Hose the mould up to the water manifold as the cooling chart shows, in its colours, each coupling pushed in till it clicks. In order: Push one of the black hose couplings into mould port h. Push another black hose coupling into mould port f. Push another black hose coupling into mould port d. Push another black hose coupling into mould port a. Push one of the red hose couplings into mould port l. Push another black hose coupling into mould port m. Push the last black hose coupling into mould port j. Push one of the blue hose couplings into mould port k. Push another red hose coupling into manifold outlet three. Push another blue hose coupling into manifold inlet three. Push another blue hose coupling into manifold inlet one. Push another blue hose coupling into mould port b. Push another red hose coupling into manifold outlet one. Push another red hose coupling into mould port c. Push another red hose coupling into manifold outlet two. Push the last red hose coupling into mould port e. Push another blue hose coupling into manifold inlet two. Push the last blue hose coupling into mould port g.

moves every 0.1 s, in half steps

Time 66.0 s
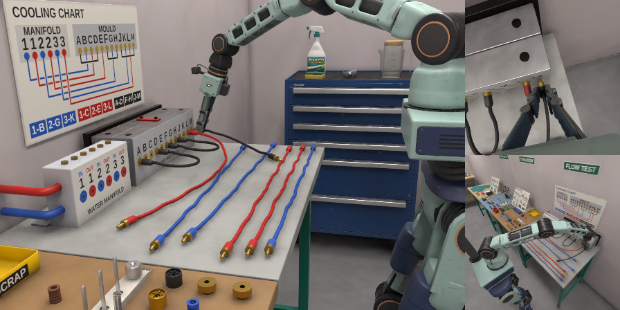C516 R469578624466594510528500596016e558482568

hold
R485498503
R474496507
R470496508502502502500
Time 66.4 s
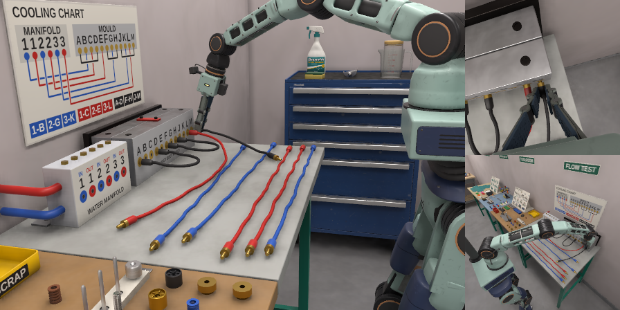C516 R467578624468594509528500596016e556484568

R472494509
R472496509503500507500
R480496506
R487498503
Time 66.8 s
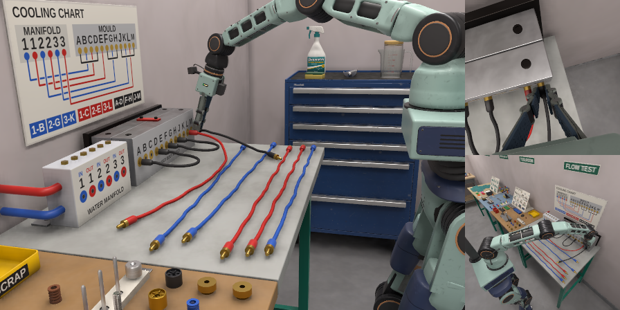C516 R466578624467594509528500596016e555486568

R496500501501502504500
R500500500
R502500498500500500500
R504500499
